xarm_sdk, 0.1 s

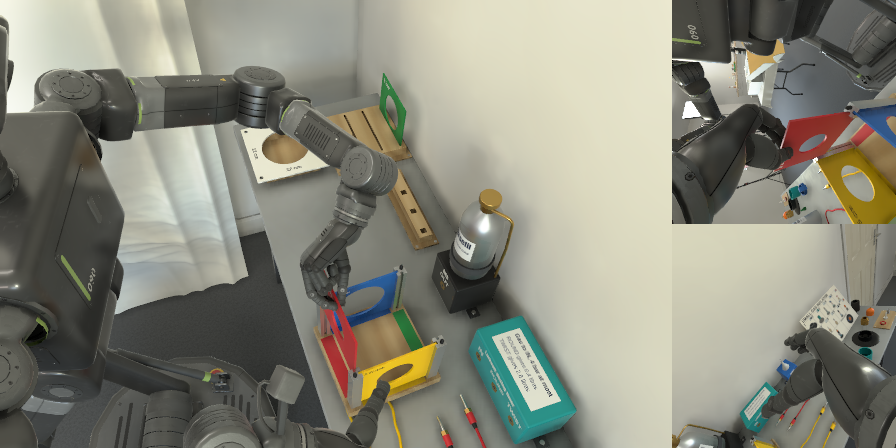R 500 -285 470, 67 57 -48, 66 -75 1, 96, tips 15 -12 123, 21 106 124, 4 106 125, -13 107 122, -28 104 102. L 416 -9 266, 22 -62 -76, 96 26 6, 0, tips 14 -39 124, 23 -54 125, 5 -52 125, -10 -43 56, -21 -40 52. Base. Camera 399 -489 1130, 2 59 -80, 100 -4 0
right.set_servo_cartesian([499.8, -285.4, 470.3, 179.1, -61.5, 41.8])
right.set_gripper_position(850)
right.move_thumb(15.0, -12.0, 123.1)
right.move_index(21.1, 105.7, 124.2)
right.move_middle(3.9, 106.3, 125.3)
right.move_ring(-12.5, 106.7, 121.6)
right.move_little(-28.2, 104.4, 102.2)
left.set_servo_cartesian([416.3, -8.8, 266.1, 175.3, 40.5, 102.1])
left.set_gripper_position(0)
left.move_thumb(14.2, -38.5, 124.4)
left.move_index(23.0, -53.8, 124.9)
left.move_middle(4.9, -51.8, 124.9)
left.move_ring(-10.3, -43.1, 56.3)
left.move_little(-21.2, -40.5, 52.1)
base.move(0.0, 0.0, 0.0)

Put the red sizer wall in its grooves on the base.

right.set_servo_cartesian([500.1, -285.4, 470.1, 179.1, -61.5, 41.8])
left.set_servo_cartesian([416.7, -8.0, 229.9, 175.2, 40.5, 102.0])
left.move_thumb(13.9, -51.9, 120.1)
left.move_index(22.1, -48.8, 123.0)
left.move_middle(5.0, -43.3, 120.3)
left.move_ring(-10.6, -42.5, 55.7)
left.move_little(-20.6, -40.4, 52.5)
